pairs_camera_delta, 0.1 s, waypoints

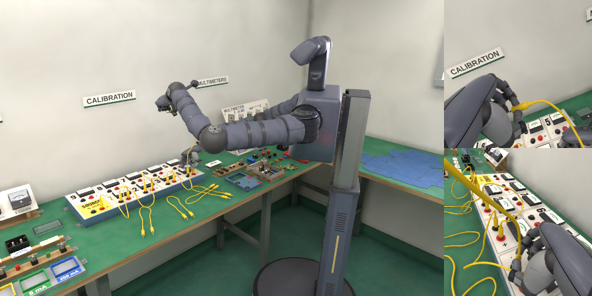R -172 111 1592, -6 99 -13, -100 -6 5, 1, tips 19 35 107, 19 57 109, 7 45 63, -10 43 56, -22 42 51. L -229 -154 1430, 2 66 75, 67 55 -50, 0, tips 18 -37 105, 19 -57 107, 7 -45 63, -10 -43 56, -22 -41 51. Base. Camera 776, 0 -93 -37

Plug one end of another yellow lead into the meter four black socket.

R: position x=+0 y=+5 z=+2 rotation rx=+0.0 ry=+0.0 rz=-0.1 thumb thumb_x=+2 thumb_y=+23 thumb_z=-15 index index_x=+5 index_y=-23 index_z=-17 middle middle_x=+0 middle_y=+0 middle_z=+1 ring ring_x=+0 ring_y=-2 ring_z=+1 little little_x=+0 little_y=+0 little_z=+0 | L: position x=+0 y=-1 z=+0 rotation rx=+0.1 ry=+0.4 rz=+0.2 thumb thumb_x=+2 thumb_y=-17 thumb_z=-9 index index_x=+5 index_y=+19 index_z=-15 middle middle_x=+0 middle_y=+0 middle_z=+0 ring ring_x=+0 ring_y=+0 ring_z=+0 little little_x=+1 little_y=+1 little_z=+1 | base forward=+0 left=+0 turn_left=+0.0
